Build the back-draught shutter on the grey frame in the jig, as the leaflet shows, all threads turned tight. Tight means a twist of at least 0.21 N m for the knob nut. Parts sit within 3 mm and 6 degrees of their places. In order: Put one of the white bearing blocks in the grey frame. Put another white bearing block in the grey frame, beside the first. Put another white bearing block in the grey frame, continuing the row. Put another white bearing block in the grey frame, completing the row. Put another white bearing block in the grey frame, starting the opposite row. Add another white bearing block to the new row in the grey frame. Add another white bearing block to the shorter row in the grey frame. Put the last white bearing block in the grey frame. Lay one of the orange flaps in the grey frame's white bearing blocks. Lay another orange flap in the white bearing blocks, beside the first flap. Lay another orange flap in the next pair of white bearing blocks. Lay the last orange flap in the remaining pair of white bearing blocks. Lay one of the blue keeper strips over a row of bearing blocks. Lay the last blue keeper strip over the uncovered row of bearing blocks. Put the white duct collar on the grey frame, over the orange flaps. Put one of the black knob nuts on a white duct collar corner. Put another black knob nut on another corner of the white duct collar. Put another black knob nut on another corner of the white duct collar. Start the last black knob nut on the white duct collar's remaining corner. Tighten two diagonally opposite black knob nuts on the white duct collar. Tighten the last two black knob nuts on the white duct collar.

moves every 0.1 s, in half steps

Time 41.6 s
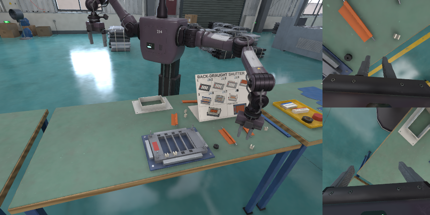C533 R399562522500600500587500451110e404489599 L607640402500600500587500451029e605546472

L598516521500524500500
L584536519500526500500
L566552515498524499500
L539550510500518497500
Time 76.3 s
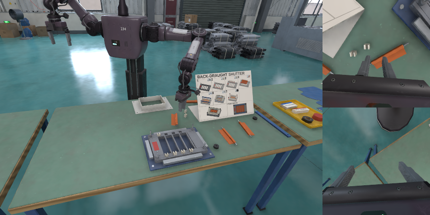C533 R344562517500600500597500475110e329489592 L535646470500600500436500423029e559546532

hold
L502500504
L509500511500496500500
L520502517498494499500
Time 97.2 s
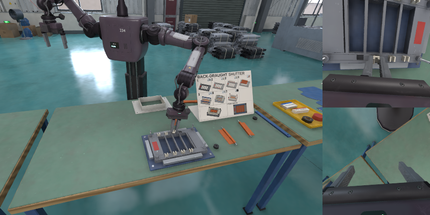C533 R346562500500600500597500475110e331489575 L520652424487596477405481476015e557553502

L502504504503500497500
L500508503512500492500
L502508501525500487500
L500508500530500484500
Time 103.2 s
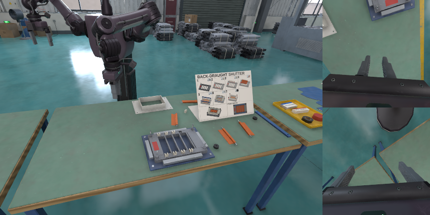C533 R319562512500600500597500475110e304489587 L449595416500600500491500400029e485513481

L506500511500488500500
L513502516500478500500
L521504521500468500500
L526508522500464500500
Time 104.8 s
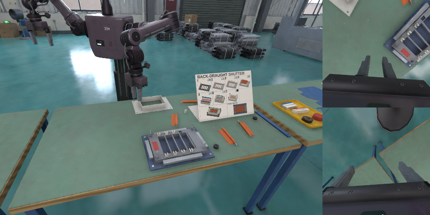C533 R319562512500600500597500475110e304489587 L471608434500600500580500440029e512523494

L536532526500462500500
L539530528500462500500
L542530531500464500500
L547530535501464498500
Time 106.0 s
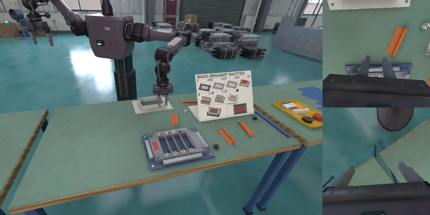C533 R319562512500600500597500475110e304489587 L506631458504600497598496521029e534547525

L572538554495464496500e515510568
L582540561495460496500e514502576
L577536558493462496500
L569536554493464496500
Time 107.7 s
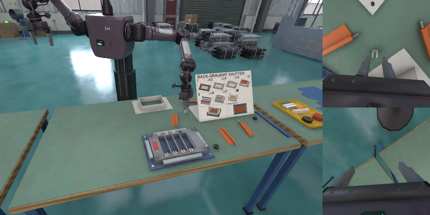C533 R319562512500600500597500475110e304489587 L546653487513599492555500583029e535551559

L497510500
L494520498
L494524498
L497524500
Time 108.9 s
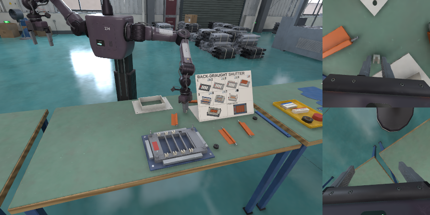C533 R319562512500600500597500475110e304489587 L545659486513599492555500584017e536552555

hold
hold
hold
L499490502500502500500
L497478500500504500500
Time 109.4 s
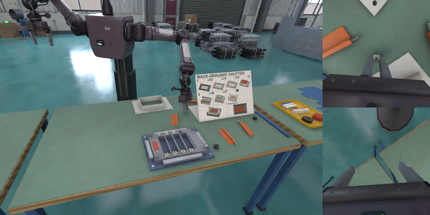C533 R319562512500600500597500475110e304489587 L545658486513599492556500583015e536552556

L493464486503512503500
L487452457508520507500
L479454432509526508500
L475466415509528508500
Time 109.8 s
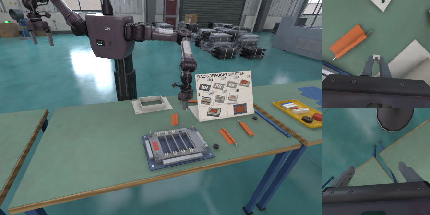C533 R319562512500600500597500475110e304489587 L542649475507600495568499573015e537550548

L475476410510530506500
L475482410512530505500
L475486410511530499500
L476490408508530494500
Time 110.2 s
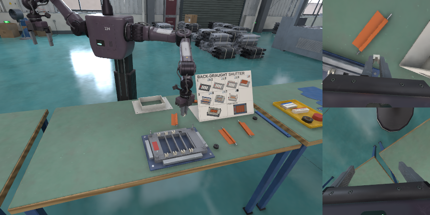C533 R319562512500600500597500475110e304489587 L536646454505600503583494555015e533546523

L477492407506530490500e452488387
L479492408506530490500e441488388
L479496408505528491500e428494393
L481506415505526491500
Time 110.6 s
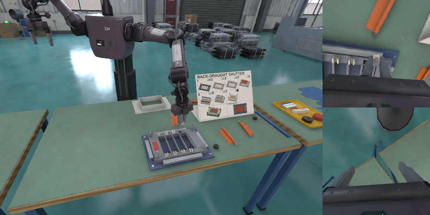C533 R319562512500600500597500475110e304489587 L532646433512599506593486535015e520544498

L485516437505522491500
L491522468505516494500
L496518489503510497500
L500508500
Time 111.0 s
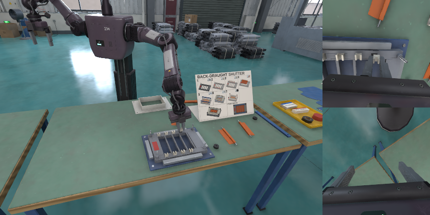C533 R319562512500600500597500475110e304489587 L530650426517598508595482524015e509548487

hold
hold
hold
hold
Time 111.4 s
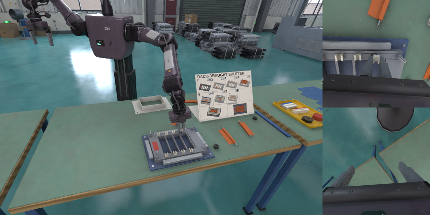C533 R319562512500600500597500475110e304489587 L531650426517598508595482524015e509548487

hold
L496496505
hold
hold
hold
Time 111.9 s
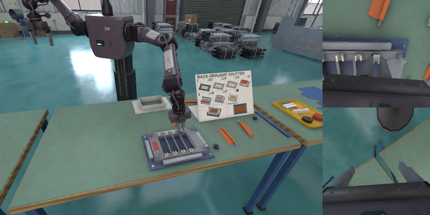C533 R319562512500600500597500475110e304489587 L530650426517598508595482524015e509548487

hold
L496498505497500500500
L496502505
L497504503
L496504499
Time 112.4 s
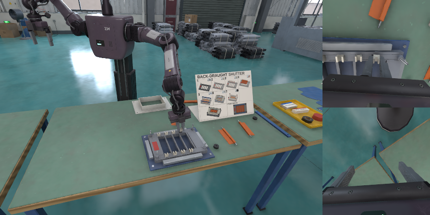C533 R319562512500600500597500475110e304489587 L530651426517598507595482524015e510548488

L494502495
L494502495
L496500499
L497500500
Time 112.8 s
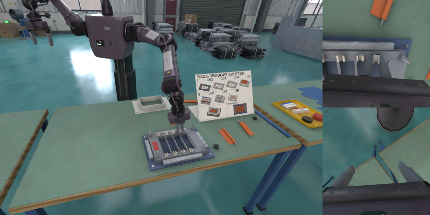C533 R319562512500600500597500475110e304489587 L529652425517598507595482524015e508549486

L499502502499500502500
L499504504488500508500
L500506506475500513500
L502504507470500516500
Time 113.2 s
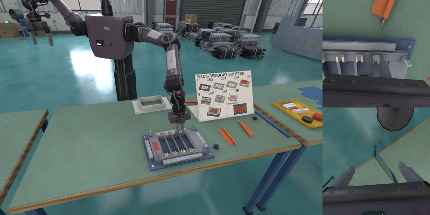C533 R319562512500600500597500475110e304489587 L529653426512599498596489526015e515548493

L503502508473500516500
L502500507482500511500
hold
hold
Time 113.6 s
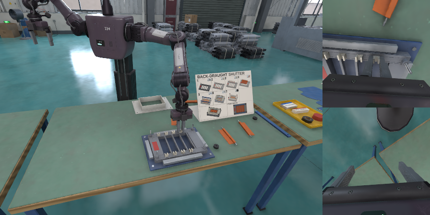C533 R319562512500600500597500475110e304489587 L530654426503599484596501526015e523548502

hold
hold
L499498504
hold
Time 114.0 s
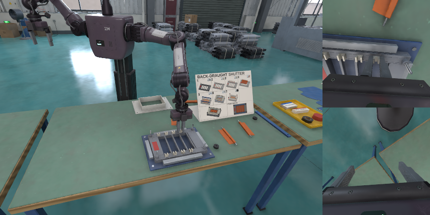C533 R319562512500600500597500475110e304489587 L530654426503599485596501526015e523548502

L500498506
hold
hold
L500498506501500498514
hold
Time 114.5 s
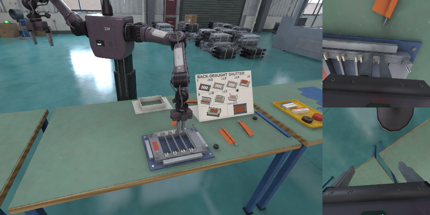C533 R319562512500600500597500475110e304489587 L530654426504599485596501526015e523548502

hold
hold
hold
L497498503
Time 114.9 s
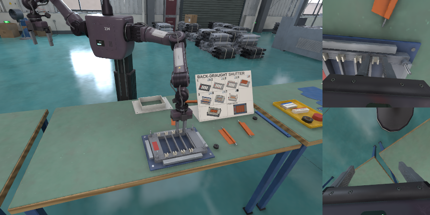C533 R319562512500600500597500475110e304489587 L530654427504599485596500526029e523548503

L497490503
L497476503500502500500
L499466523501510498500
L500468555504522498500
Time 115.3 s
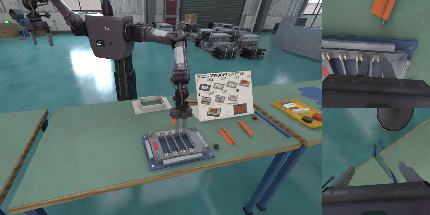C533 R319562512500600500597500475110e304489587 L530650428504599485597500523029e525547505

L502474581507530498500
L501478594508534499500
L500480598508536499500
L500484601510536498500
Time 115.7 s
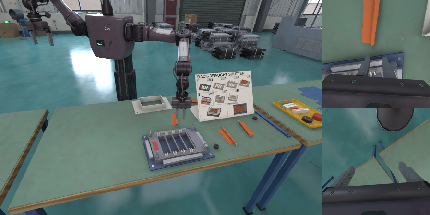C533 R319562512500600500597500475110e304489587 L530645448502599490600498498029e533546523

L500486601510536498500
L503488600510536501500e513512577
L506488597509536502500e509516579
L507492596509536502500e504504575
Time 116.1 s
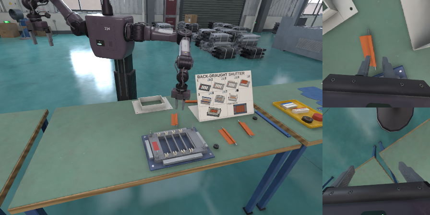C533 R319562512500600500597500475110e304489587 L531642469500600496595498470029e536549541

L510494593507536501500e502482565
L512494590504536501500e499470565
L515496587503536500500e492478570
L517500581500536500500
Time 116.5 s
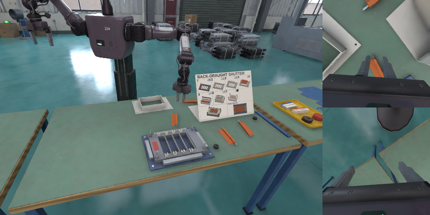C533 R319562512500600500597500475110e304489587 L534641489500600500583500445029e536545557

L521504576500538500500
L527508573500538500500
L530512566500536500500e485484548
L533514560500536500500e486486541
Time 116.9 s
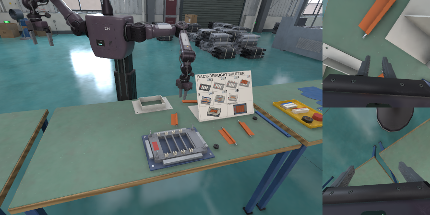C533 R319562512500600500597500475110e304489587 L540643505500600500565500424029e532541570

L535516554500538500500e488490529
L538520548500538500500
L540522540500538500500
L544524532498536499500
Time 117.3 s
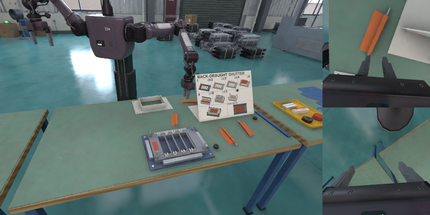C533 R319562512500600500597500475110e304489587 L549648515500600500540500408029e531538574

L542524528498536499500
L539524525500536500500
L531520519500530500500
L521514513500522500500
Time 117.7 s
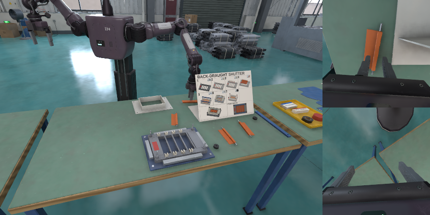C533 R319562512500600500597500475110e304489587 L557654520500600500515500401029e532537571

L511506509500512500500
L503500503498504499500
hold
L497498503
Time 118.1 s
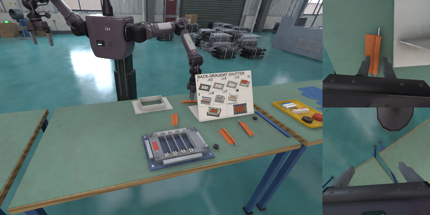C533 R319562512500600500597500475110e304489587 L559655521500600500509500400029e532536571

hold
hold
hold
L498500499
hold
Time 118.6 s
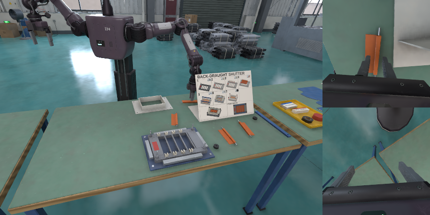C533 R319562512500600500597500475110e304489587 L559655521500600500510500400029e532537571

hold
hold
L494510500
L493522499e505516491
L496526499501500498500e505518491
